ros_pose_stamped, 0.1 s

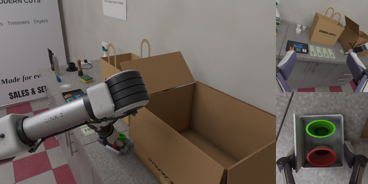R 449 -451 14, 43 -18 -88, -39 -92 0, 79. L 545 280 366, 48 -87 -11, -80 -48 36, 96. Camera -280 -725 648, 88 22 -43, 24 -97 0
right_pose: {position: {x: 0.4494, y: -0.4508, z: 0.0143}, orientation: {x: 0.951, y: -0.192, z: 0.237, w: 0.048}}
right_gripper: {position: 0.0788}
left_pose: {position: {x: 0.5451, y: 0.2805, z: 0.3660}, orientation: {x: 0.701, y: -0.255, z: 0.500, w: 0.439}}
left_gripper: {position: 0.0960}

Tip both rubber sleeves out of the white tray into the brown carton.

right_pose: {position: {x: 0.4498, y: -0.4503, z: 0.0193}, orientation: {x: 0.951, y: -0.192, z: 0.237, w: 0.048}}
right_gripper: {position: 0.0650}
left_pose: {position: {x: 0.5450, y: 0.2806, z: 0.3660}, orientation: {x: 0.701, y: -0.255, z: 0.501, w: 0.439}}
